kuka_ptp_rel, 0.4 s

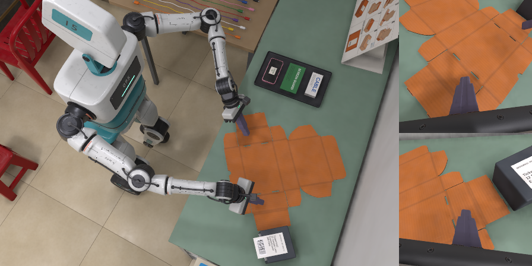R joints 73 11 -58 35 62 -57 17, 770 -141 906, 52 25 -82, 8 -97 -25, 0. L joints 79 39 -90 97 58 -56 66, 605 116 905, 52 -24 -82, -7 -97 24, 0. Torso joints 374. Base. Camera 738 -504 2422, -19 33 -93, 91 42 -4

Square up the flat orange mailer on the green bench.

R: PTP_REL {A1 -1.56, A2 -1.36, A3 0.42, A4 -3.07, A5 -0.08, A6 2.71, A7 -2.03}
L: PTP_REL {A1 -2.47, A2 -0.44, A3 -0.58, A4 -1.31, A5 -2.37, A6 2.07, A7 0.39}
